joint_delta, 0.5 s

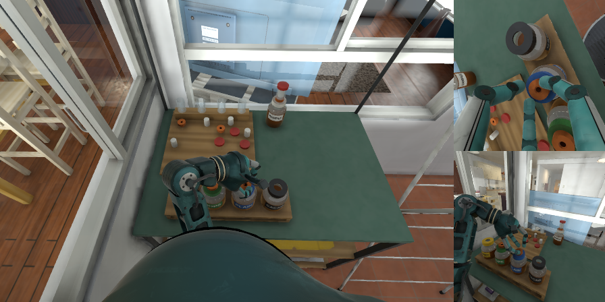R joints -12 5 138 -71 -102 -143, 384 -110 194, 17 -45 -88, -31 82 -48, 29, tips 0 -16 153, 22 13 156, -22 13 156. Torso joints 656. Base. Head -8 55. Camera 101 -10 760, 57 -8 -82, -14 -99 0

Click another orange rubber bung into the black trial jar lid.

R500510504497495487504t500489500i501500496m499501496 B500500500 E501500
